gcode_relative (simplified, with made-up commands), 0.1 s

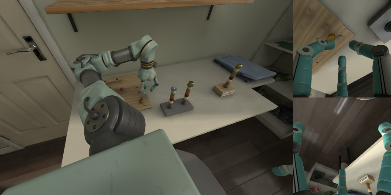R 450 -34 227, 0 0 -100, 0 100 0, 142, tips 0 -82 147, 71 41 147, -71 41 147. L 239 517 123, 1 0 -100, 92 -39 1, 33, tips 0 24 147, 22 -12 146, -21 -12 146. Base. Head 67 46. Camera 55 77 551, 27 64 -72, 92 -38 0

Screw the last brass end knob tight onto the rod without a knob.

T2 G91 G1 X-6.9 Y3.9 Z-12.8 A0.0 B0.0 C2.1 S32.6
